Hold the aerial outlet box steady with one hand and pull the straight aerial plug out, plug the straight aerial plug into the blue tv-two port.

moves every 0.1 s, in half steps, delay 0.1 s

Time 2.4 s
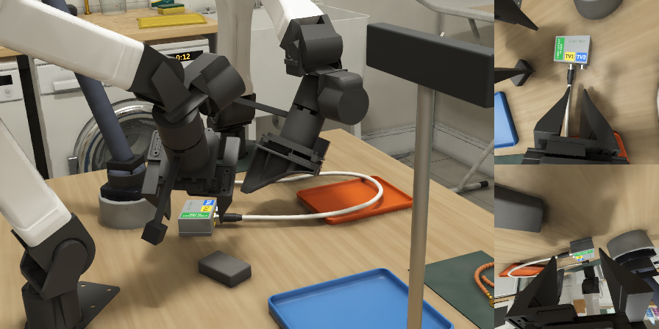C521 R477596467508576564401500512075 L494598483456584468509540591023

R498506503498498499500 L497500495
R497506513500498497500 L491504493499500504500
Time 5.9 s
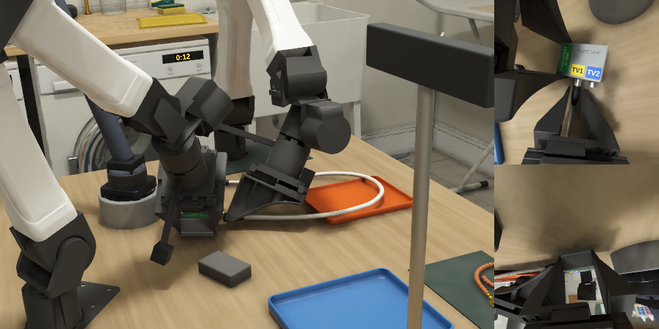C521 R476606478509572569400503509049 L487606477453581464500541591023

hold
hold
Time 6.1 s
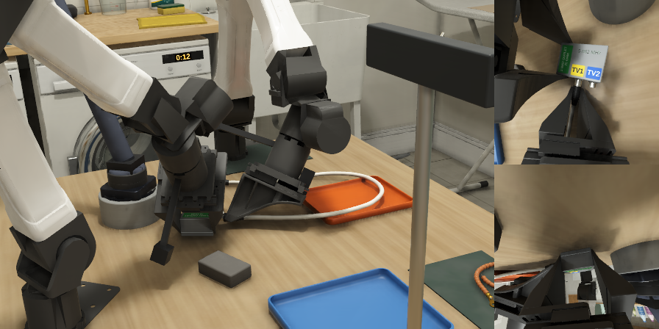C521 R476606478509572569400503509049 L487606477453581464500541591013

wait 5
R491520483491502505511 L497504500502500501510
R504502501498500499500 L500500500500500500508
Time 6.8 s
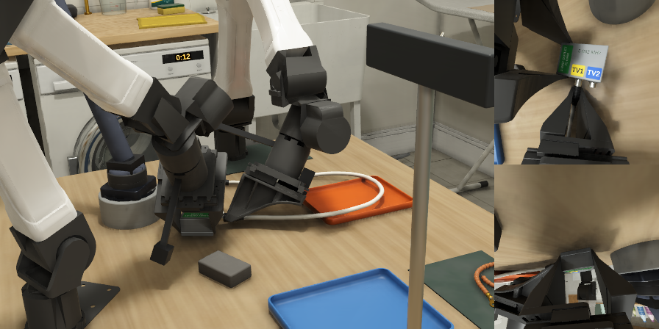C521 R476606478509572569400503509049 L487606477453581464500541591012

R505500504 L499500502499500502500
R503500500496500499500 L499498502
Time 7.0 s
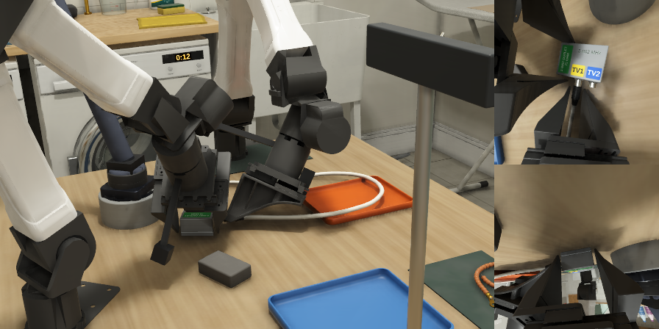C521 R476606478509571569400504509060 L488606477453581464500541591020

R502498501491498498500 L496496502493502502500
R502498501486500499500 L496494502488502503500
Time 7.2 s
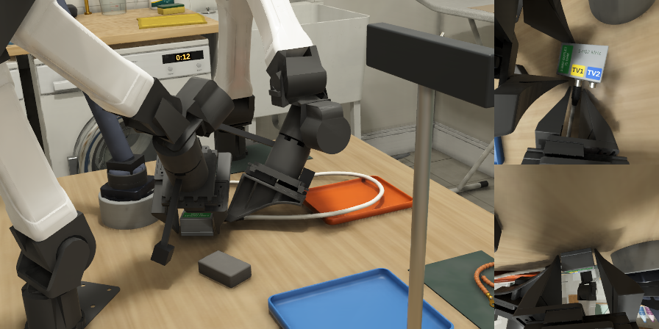C521 R476606478509572569400504509060 L488606477453581464500541591020

R502498501479500501500 L498492503481502505500
R500498500475502503500 L502488501478502505500
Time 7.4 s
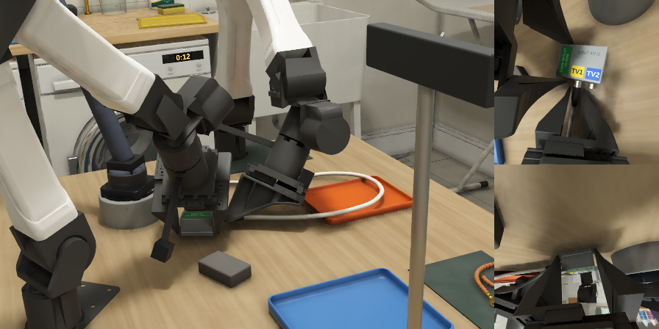C521 R476606478509575566400504509060 L487606477452579462500543590020

R500500500473504505500 L503488500475502506500
R498502499475504503500 L501492498476502504500
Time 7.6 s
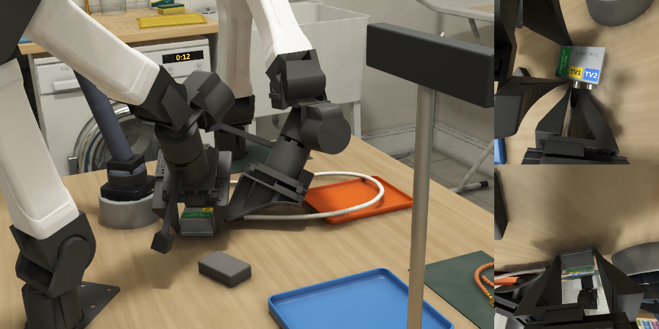C521 R476606478508580560400504509060 L487606477450576458499548588020

R500502500478502503500 L500494503479500504500
R500502500480500502500 L500496503485500503500
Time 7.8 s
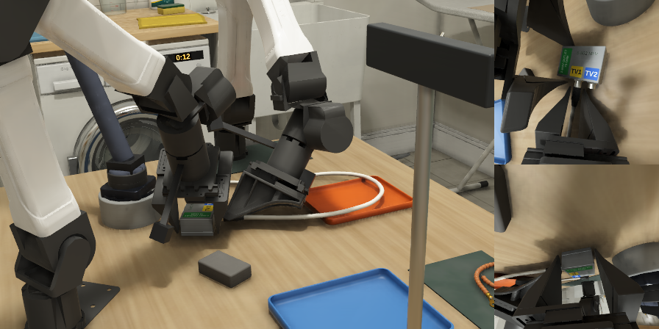C521 R476606478508584553401503509060 L487605477449572453499554584020

R502502501486502502500 L500498503488502503500
R500500500492502501500 L500500500
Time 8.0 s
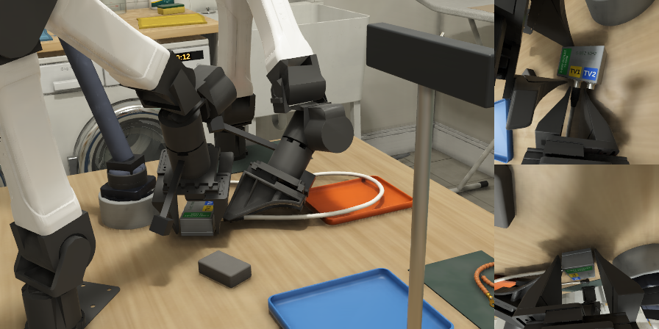C521 R476607478507587549400503509060 L487605477448570451498557582020

R499500502
L500502503
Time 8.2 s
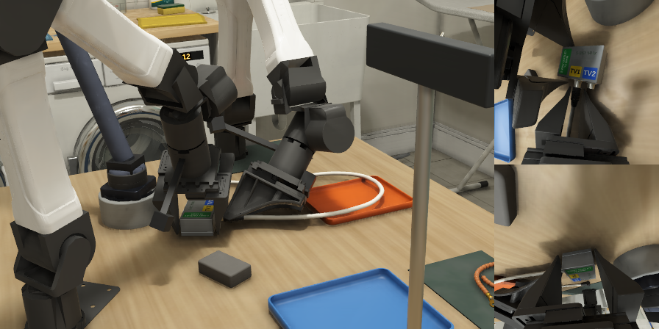C521 R476607477507589545400503509060 L487605477448568449498559581020

hold
R500498503497500500460 L498502503498500503479
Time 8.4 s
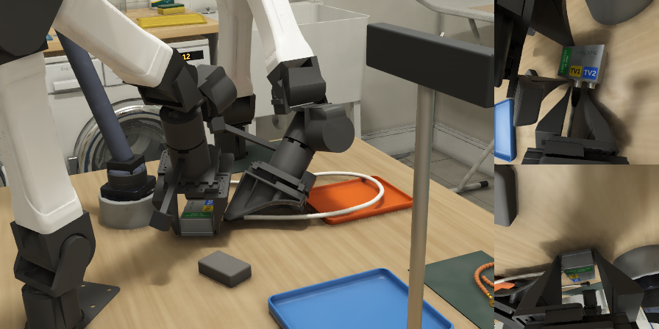C521 R476607477507589545400503509060 L487605477448568448498560580020

R500498503497500500460
R500498503498500499460
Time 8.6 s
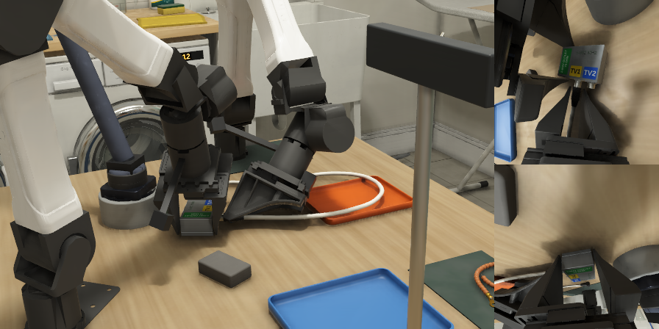C521 R476607477507589545400503509049 L487605477448567448498560580013

R502498501498502499490 L500502503
R502498501498502499490
R500498503500500500490
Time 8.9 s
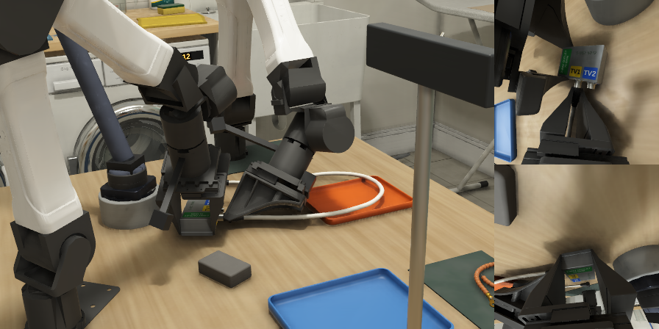C521 R475607477506589545400503509049 L487605477447567448498560580012

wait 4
R476528463480502512500 L500500500
R450556428463500524500 L504498495498500499500
R424568402451500536500 L524494483493494492500
R401576381443498547500 L550488468485488483500
R372584353433498559500 L570484456481484475500
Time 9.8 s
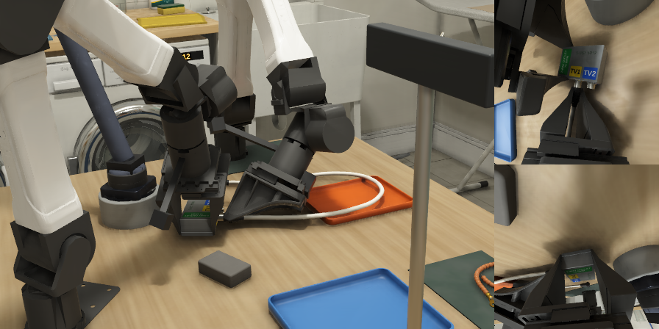C521 R475607477505590544400501508049 L487605477448567448498560580012

R346588327423496572500 L592478445475478467500
R329582314418496578500 L616470431468474460500
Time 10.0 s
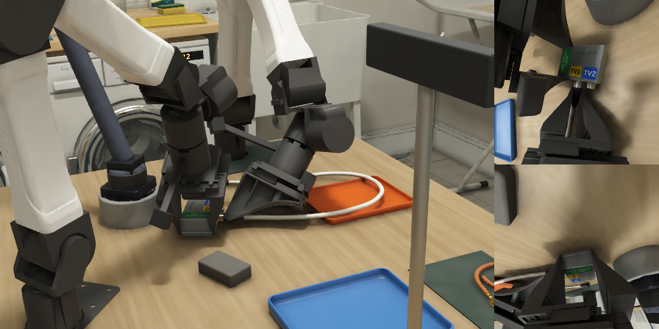C521 R473608477502590543400499508049 L488606477449568448498560580012

R318576308417496582500 L633462422463470453500
L619452423461472459500
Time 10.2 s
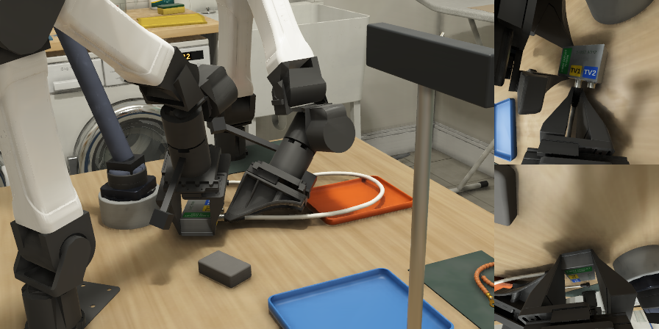C521 R472609477501590543400498507049 L489606477449568447498560580012

R334578310418496575500 L589448433465484473500
R366578325423500562500 L516470487496508502500
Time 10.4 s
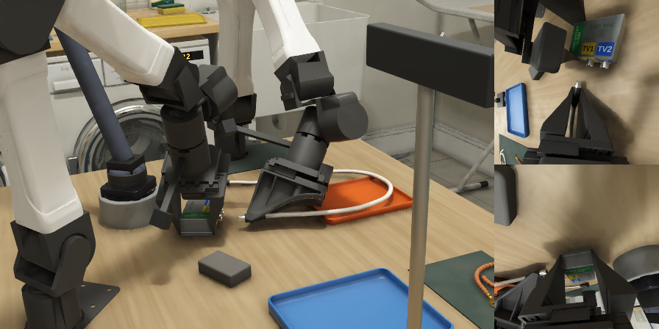C521 R472609477501590543400498507049 L498603472460567437497567574012

R398578345431502545500 L473502540527522521500
R427568373441504533500 L461526559547518522500
